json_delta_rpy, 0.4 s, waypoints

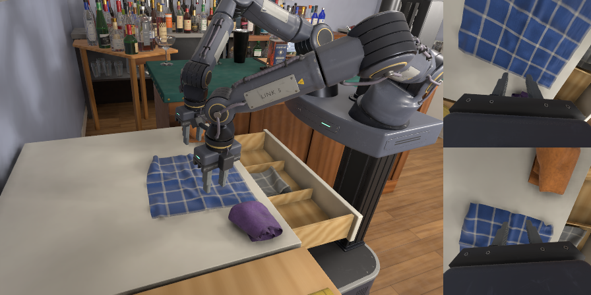R 563 -128 852, 2 -12 -99, -98 -21 1, 37. L 591 130 851, 1 -8 -100, -98 -22 0, 38. Base. Camera 837 680 1301, -37 -79 -49, -91 41 4

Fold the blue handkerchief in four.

{"right": {"position": {"x": 26.8, "y": -3.9, "z": -17.5}, "rotation": {"roll": -0.4, "pitch": -0.2, "yaw": -19.1}}, "left": {"position": {"x": 31.1, "y": -0.4, "z": -18.0}, "rotation": {"roll": 0.4, "pitch": -0.3, "yaw": -19.7}}, "base": {"forward": -0.2, "left": 0.0, "turn_left": 0.0}}
